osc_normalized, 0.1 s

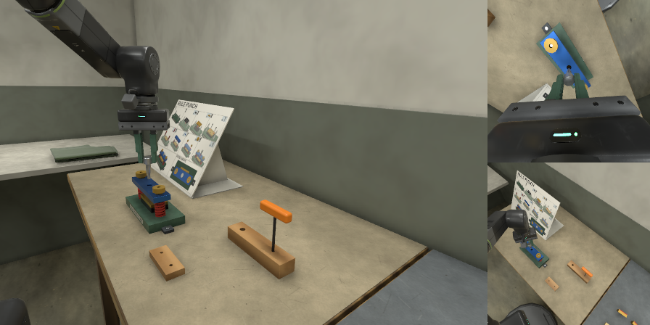R 379 385 154, 0 0 -100, -96 29 0, 21. Base. Camera 330 -331 342, 38 88 -28, 92 -39 2

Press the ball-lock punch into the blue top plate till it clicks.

[0.001, -0.001, -0.006, 0.000, 0.000, 0.000, 1.00, 0.000, 0.000, 0.000]
